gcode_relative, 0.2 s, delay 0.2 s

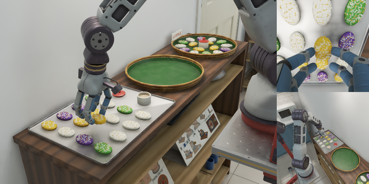R 705 337 62, 18 1 -98, -3 100 0, 30, tips 18 -22 147, 18 24 147, -18 21 146, -18 -21 146. Camera 139 914 544, 50 -73 -46, -83 -56 -3

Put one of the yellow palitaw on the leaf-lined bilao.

G91 G1 X0.0 Y0.0 Z0.0 A0.0 B0.0 C0.0 S26.1
